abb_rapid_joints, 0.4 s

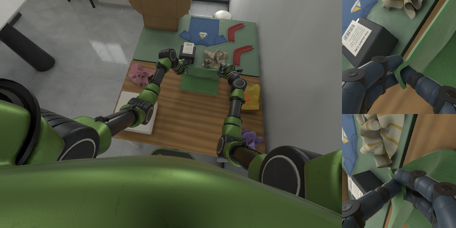R joints 9 12 80 75 -30 100, 729 -231 132, 67 19 -72, -66 -30 -69, 0, tips 0 -5 144, 12 3 146, -12 5 147. L joints -12 28 66 31 -82 18, 735 3 130, 71 -33 -63, -70 -45 -56, 0, tips 0 7 145, 12 -4 147, -12 -4 147. Torso joints 672. Base. Camera 90 8 871, 35 5 -93, 15 -99 0
T_ROB_R: MoveAbsJ [9.1,11.8,79.8,74.5,-29.8,99.9], vmax, fine, tool0;
T_ROB_R: g_MoveTo 0.0;
T_ROB_R: Set_thumb [0.0,-4.6,143.9];
T_ROB_R: Set_index [11.5,3.3,146.1];
T_ROB_R: Set_middle [-11.5,4.8,147.1];
T_ROB_L: MoveAbsJ [-11.6,28.2,66.3,31.1,-82.3,17.7], vmax, fine, tool0;
T_ROB_L: g_MoveTo 0.0;
T_ROB_L: Set_thumb [0.0,6.8,145.3];
T_ROB_L: Set_index [11.5,-3.9,147.0];
T_ROB_L: Set_middle [-11.5,-4.4,147.3];
Set_torso [671.8];
Set_base [0.0,0.0,0.0];

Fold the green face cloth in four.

T_ROB_R: MoveAbsJ [9.5,8.6,80.9,76.1,-29.9,97.7], vmax, fine, tool0;
T_ROB_R: Set_thumb [0.0,24.6,124.7];
T_ROB_R: Set_index [11.5,-20.3,132.4];
T_ROB_R: Set_middle [-11.5,-21.4,131.1];
T_ROB_L: MoveAbsJ [-12.3,24.5,69.1,30.3,-82.2,18.4], vmax, fine, tool0;
T_ROB_L: g_MoveTo 0.3;
T_ROB_L: Set_thumb [0.0,-25.4,124.5];
T_ROB_L: Set_index [11.5,21.1,132.0];
T_ROB_L: Set_middle [-11.5,21.5,132.0];
Set_base [-0.2,-0.1,0.0];
